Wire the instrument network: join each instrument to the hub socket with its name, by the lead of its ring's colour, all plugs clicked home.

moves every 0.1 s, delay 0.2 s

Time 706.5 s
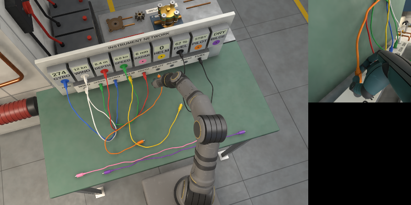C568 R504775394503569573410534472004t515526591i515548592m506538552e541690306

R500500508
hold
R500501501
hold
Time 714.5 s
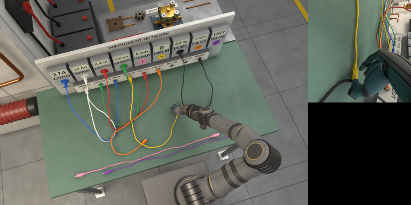C568 R529790362508576564401511499014t514520590i514557592m506536562e581697285

R487503505t501508497i502490496m500500498
R487502505t501501500i500498500m499500500
R492504504t501508498i501494497m500500499
R497505502t501498502i499506502m500500501
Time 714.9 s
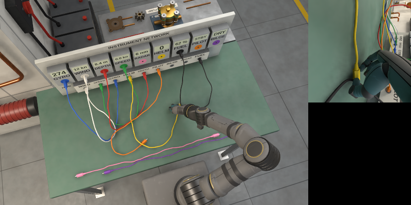C568 R526791364509576564401512500008t514524589i515551590m506536561e582699288

hold
Rt501496502i499506502
hold
R500503500t502497501
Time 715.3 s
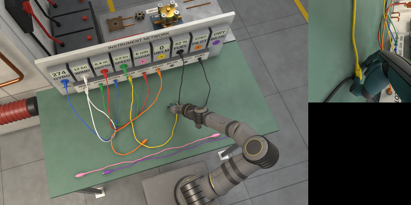C568 R525792364509576564401512500008t514524590i515554591m505536562e582700289

Rt502497501
Ri500502501
Rt501504501i500497501
Rt501504500i500496501
Rt501504500
Rt501504500i500495501
